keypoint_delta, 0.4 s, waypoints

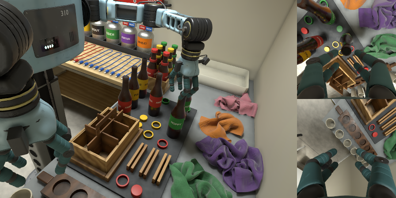R -157 298 189, 0 100 0, 90 0 43, 43, tips 19 -29 131, 19 30 131, -19 30 131, -19 -29 131. L 159 358 558, 0 100 0, 47 0 -88, 36, tips 19 26 131, 19 -26 131, -19 -26 131, -19 26 131. Base. Camera 608, 6 59 81, 99 -11 0

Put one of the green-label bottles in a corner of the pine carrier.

R500500500504500502496500498i500500500m500499500r500499500 L501553500497500505502500497t500497500i500503500m500503500r500497500 B500500500
